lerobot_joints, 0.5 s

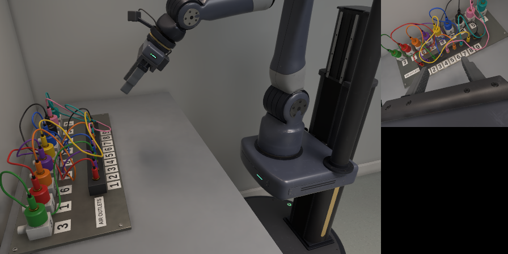R joints -7 9 88 -17 46 28, 553 16 233, 63 -13 -76, -21 -98 0, 70. Torso joints 354. Base. Camera 625 751 498, -27 -84 -48, -95 31 0
{"j1.pos": -7.4, "j2.pos": 8.6, "j3.pos": 88.2, "j4.pos": -17.4, "j5.pos": 45.8, "j6.pos": 27.6, "grip.pos": 64, "t1.pos": 353.6, "forward.pos": 0.0, "left.pos": 0.0, "turn_left.pos": 0.0}

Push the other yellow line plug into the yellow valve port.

{"done": true}
